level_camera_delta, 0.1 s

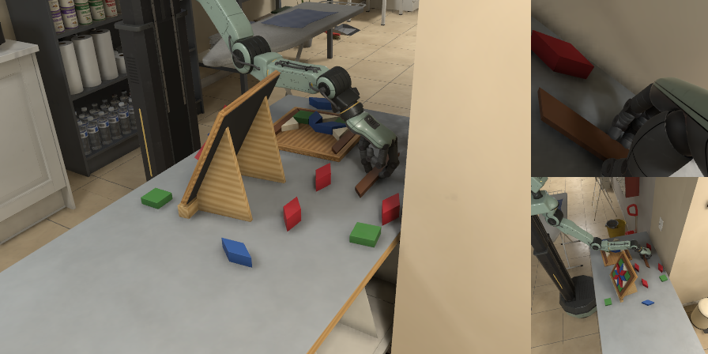R 262 729 1313, 0 100 0, 83 0 -56, 24, tips 19 32 149, 31 75 150, 8 76 150, -13 49 74. Base. Camera 755, -3 49 87, 100 5 0

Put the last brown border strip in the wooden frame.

R491476509499508499485t501517495i499491497m500492497r500500497 B500500500
